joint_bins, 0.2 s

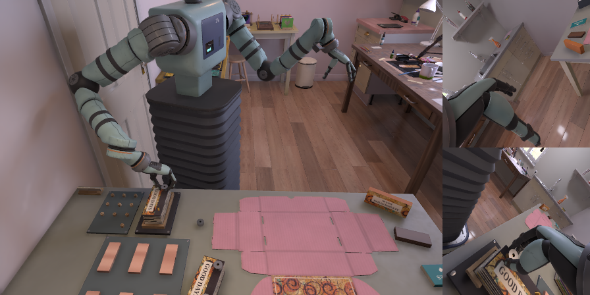R joints -59 29 25 117 102 -63 -55, 66 -428 900, 0 0 -100, 87 50 0, 15, tips 13 25 104, 20 52 105, 5 54 105. L joints 37 3 3 104 45 -128 53, 524 184 1116, 0 0 -100, -100 0 0, 81, tips 13 10 103, 18 -89 104, 3 -90 105. Torso joints 401. Base. Camera 525 -971 1519, -34 75 -57, 92 40 -3

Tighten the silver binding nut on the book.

126 120 129 132 117 138 139 3 127 122 130 129 132 128 129 131 130 128 128 128 128 128 128 128 255 128 128 128 128 128 128 128 128 128 128 128 128 128
